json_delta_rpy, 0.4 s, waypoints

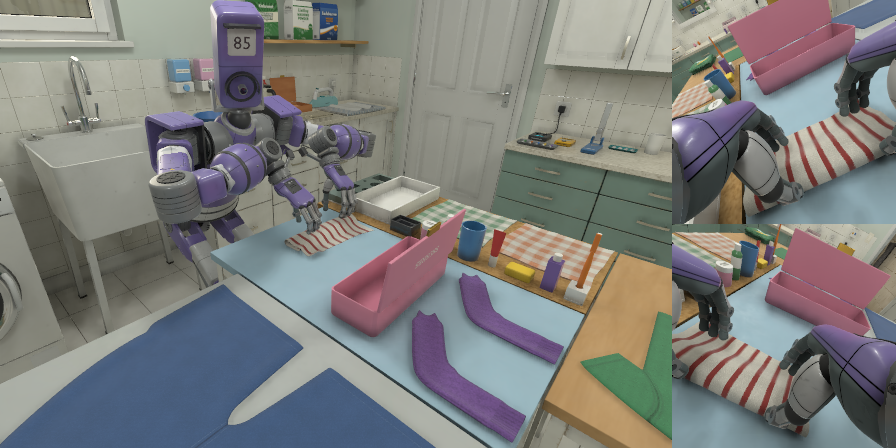R 431 -28 59, 2 20 -98, 100 -6 0, 53, tips 15 13 125, 21 81 125, 4 81 125, -13 82 122. L 438 88 60, -1 -20 -98, -100 6 0, 54, tips 15 -12 124, 21 -81 126, 4 -81 125, -12 -82 122. Base. Camera 1097 -742 542, -55 70 -45, 78 63 3

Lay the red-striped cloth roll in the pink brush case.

{"right": {"position": {"x": 0.9, "y": 0.9, "z": -40.5}, "rotation": {"roll": 0.0, "pitch": 0.0, "yaw": 0.1}, "thumb": {"thumb_x": 0.0, "thumb_y": -0.3, "thumb_z": 0.0}, "index": {"index_x": 0.0, "index_y": 0.2, "index_z": 0.0}, "middle": {"middle_x": 0.0, "middle_y": -0.2, "middle_z": 0.1}, "ring": {"ring_x": 0.0, "ring_y": -0.2, "ring_z": 0.0}}, "left": {"position": {"x": 2.4, "y": 0.9, "z": -39.7}, "rotation": {"roll": 0.0, "pitch": -0.1, "yaw": -0.5}, "thumb": {"thumb_x": 0.3, "thumb_y": -0.2, "thumb_z": 0.2}, "index": {"index_x": 0.0, "index_y": -0.1, "index_z": 0.1}, "middle": {"middle_x": 0.0, "middle_y": -0.2, "middle_z": 0.0}, "ring": {"ring_x": 0.0, "ring_y": 0.2, "ring_z": 0.0}}, "base": {"forward": 0.1, "left": 0.0, "turn_left": 0.0}}
